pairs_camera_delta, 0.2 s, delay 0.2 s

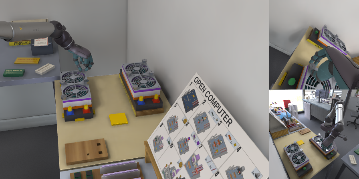R -246 -105 1537, -2 84 54, 99 -6 12, 13, tips 8 32 123, 25 59 125, 7 60 125, -10 41 57, -22 41 52. Base. Camera 848, 2 -84 -54

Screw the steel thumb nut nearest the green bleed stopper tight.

position x=+0 y=-1 z=+0 rotation rx=-0.5 ry=+15.4 rz=+10.0 grip=-12 thumb thumb_x=+17 thumb_y=+29 thumb_z=-12 index index_x=-5 index_y=-15 index_z=-7 middle middle_x=-2 middle_y=-14 middle_z=-7 ring ring_x=+0 ring_y=+1 ring_z=-1 little little_x=+0 little_y=+0 little_z=+0 | base forward=+0 left=+0 turn_left=+0.0
